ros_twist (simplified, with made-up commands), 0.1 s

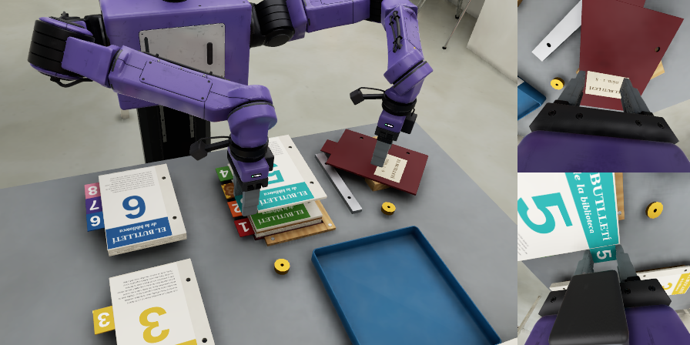R 525 27 94, 1 0 -100, 100 0 1, 43. L 451 387 75, -1 0 -100, -71 71 0, 64. Base. Camera 1090 -183 726, -68 28 -68, 33 94 6

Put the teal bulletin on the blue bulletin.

right_twist: {linear: {x: 0.000, y: 0.000, z: 0.000}, angular: {x: 0.00, y: 0.00, z: 0.00}}
right_gripper: {position: 0.033}
left_twist: {linear: {x: 0.000, y: 0.000, z: 0.000}, angular: {x: 0.00, y: 0.00, z: 0.00}}
left_gripper: {position: 0.064}
cmd_vel: {linear: {x: 0.000, y: 0.000}, angular: {z: 0.00}}
